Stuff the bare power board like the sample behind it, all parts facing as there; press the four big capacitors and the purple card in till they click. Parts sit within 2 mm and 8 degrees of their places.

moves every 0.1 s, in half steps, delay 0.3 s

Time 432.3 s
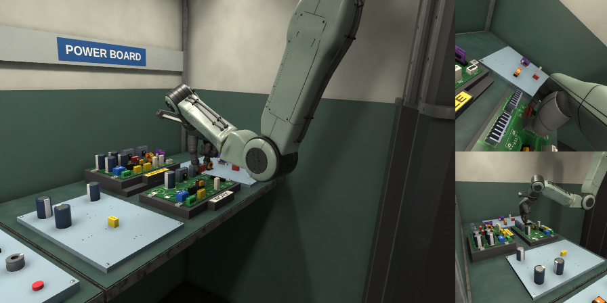C514 R480574493500600501559499581012t520534648i521578650m508553577r487550568e525542410

R493514490
hold
R500500500
hold
R500500500
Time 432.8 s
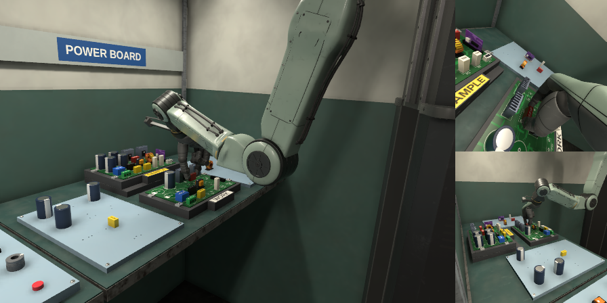C514 R474578486501600500559500581012t520534648i521578650m508554576r487552568e525543406

R500502500
R499504498
R499506498502500499500
R500508500
R500508500
R500508500
R500508500
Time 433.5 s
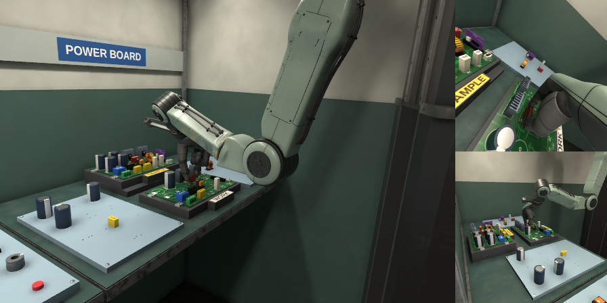C514 R474579485501600500559499581012t520534648i521578650m508554576r487552568e525543406

R500508500
hold
hold
Rt502514497i502487497
Rt501505499i501496499
